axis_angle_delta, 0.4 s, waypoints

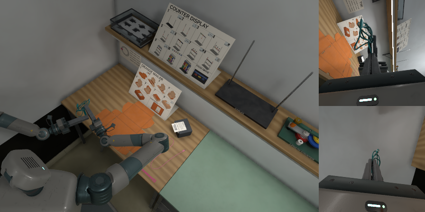R 611 -55 1142, 78 58 24, 19 14 -97, 5. L 546 -65 1124, 50 -87 -1, -10 -7 99, 2. Base. Camera -154 -392 2308, 57 -10 -82, -1 -99 11

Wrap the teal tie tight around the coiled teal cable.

right position: 0.0 0.0 0.0; rotation: 0.90 -0.43 -0.03 0.2; gripper: 0.0
left position: 0.1 0.0 2.2; rotation: -0.60 0.79 0.10 19.1; gripper: 0.3
base: 0.0 0.0 0.0
